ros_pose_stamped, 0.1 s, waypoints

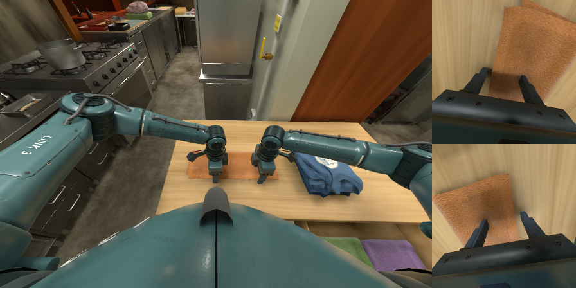R 413 -176 819, 0 0 -100, -100 0 0, 69. L 416 3 819, 1 0 -100, 100 0 1, 69. Base. Head 0 49. Camera 107 0 1348, 66 0 -75, 0 -100 0
right_pose: {position: {x: 0.4133, y: -0.1763, z: 0.8190}, orientation: {x: 0.706, y: -0.708, z: 0.000, w: 0.002}}
right_gripper: {position: 0.0694}
left_pose: {position: {x: 0.4157, y: 0.0030, z: 0.8187}, orientation: {x: 0.707, y: 0.707, z: 0.003, w: 0.001}}
left_gripper: {position: 0.0694}
base: {forward: 0.0000, left: 0.0000, turn_left: 0.000}
head: {pan: 0.001, tilt: 0.851}

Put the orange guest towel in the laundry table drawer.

right_pose: {position: {x: 0.4133, y: -0.1763, z: 0.8408}, orientation: {x: 0.706, y: -0.708, z: -0.001, w: 0.004}}
right_gripper: {position: 0.0664}
left_pose: {position: {x: 0.4178, y: 0.0030, z: 0.8391}, orientation: {x: 0.707, y: 0.707, z: 0.002, w: -0.001}}
left_gripper: {position: 0.0664}
base: {forward: -0.0001, left: 0.0000, turn_left: 0.000}
head: {pan: 0.015, tilt: 0.848}
